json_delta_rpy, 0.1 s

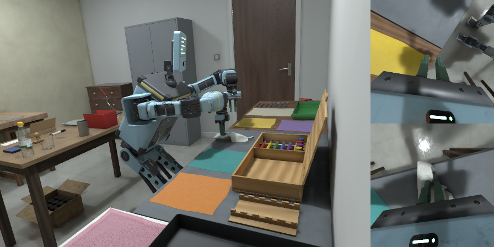R 466 16 34, 0 -1 -100, 3 100 -1, 10. L 477 218 132, 0 1 -100, -97 -24 -1, 18. Base. Camera 965 -1391 495, -46 85 -25, 89 45 -9

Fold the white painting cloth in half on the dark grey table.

{"right": {"position": {"x": 0.0, "y": -0.1, "z": -0.5}, "grip": 0.06}}
